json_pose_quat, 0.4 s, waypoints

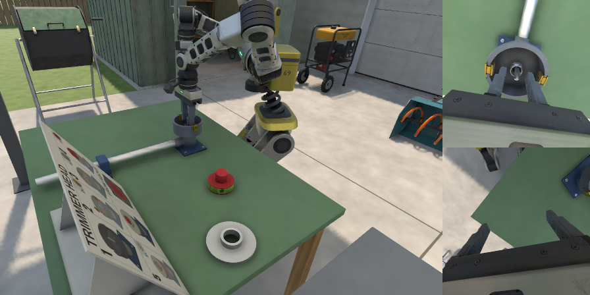R 342 14 229, 0 0 -100, 0 100 0, 110. L 329 275 119, 0 1 -100, 53 -85 0, 38. Base. Camera 295 1185 553, -9 -85 -52, -100 7 6
{"right": {"position": [0.342, 0.014, 0.229], "rotation": [0.000, 0.000, -1.000, 0.000], "gripper": 0.110}, "left": {"position": [0.329, 0.275, 0.119], "rotation": [0.002, -0.961, -0.278, -0.002], "gripper": 0.038}, "base": [0.000, 0.000, 0.000]}

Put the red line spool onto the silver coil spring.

{"right": {"position": [0.341, 0.014, 0.229]}, "left": {"position": [0.305, 0.328, 0.160], "rotation": [0.003, -0.961, -0.278, -0.001], "gripper": 0.060}}
